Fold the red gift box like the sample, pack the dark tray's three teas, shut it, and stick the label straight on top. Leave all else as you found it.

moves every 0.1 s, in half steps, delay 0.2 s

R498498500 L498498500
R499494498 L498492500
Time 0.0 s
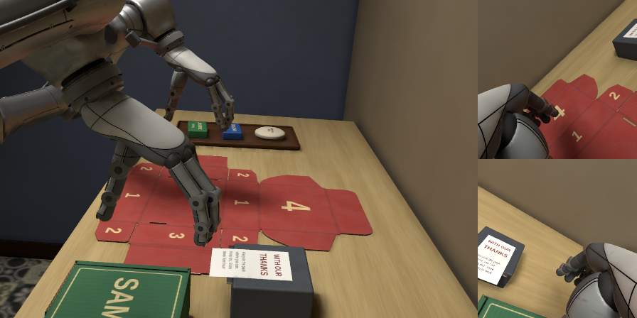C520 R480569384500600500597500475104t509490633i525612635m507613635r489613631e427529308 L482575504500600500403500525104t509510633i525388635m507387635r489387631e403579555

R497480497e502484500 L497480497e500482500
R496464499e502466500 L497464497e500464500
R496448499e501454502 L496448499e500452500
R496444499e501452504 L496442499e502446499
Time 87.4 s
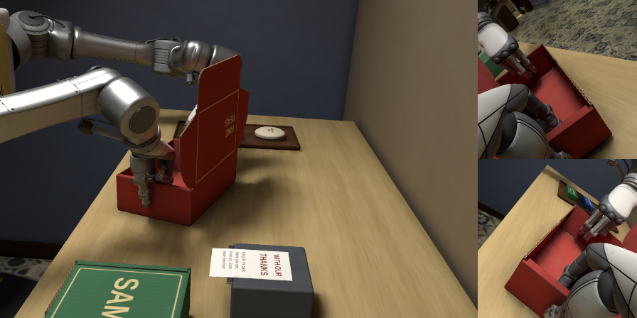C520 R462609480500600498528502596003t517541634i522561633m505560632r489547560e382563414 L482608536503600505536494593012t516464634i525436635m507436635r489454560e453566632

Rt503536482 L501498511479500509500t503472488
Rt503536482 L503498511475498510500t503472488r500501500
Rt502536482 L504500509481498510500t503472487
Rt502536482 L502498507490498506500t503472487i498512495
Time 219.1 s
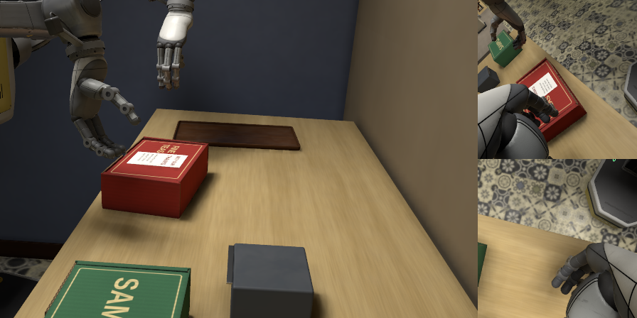C520 R453571461576551460450585514058t513514634i525588635m506588635r489589631e376524414 L462565571508597523516476596104t509510633i525388635m506387635r488387631e425504661

hold
hold
hold
hold
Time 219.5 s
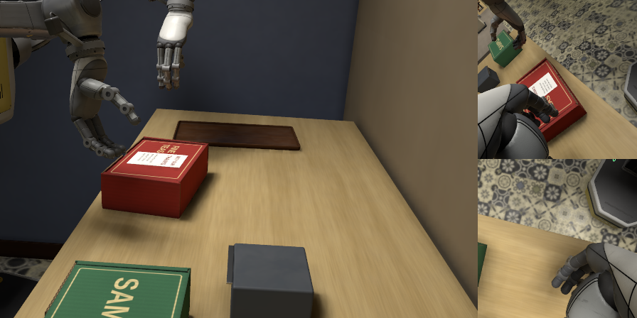C520 R453571461576551460450585514058t513514634i525588635m506588635r489589631e376524414 L462565571508597523516476596104t509510633i525388635m506387635r488387631e425504661

done
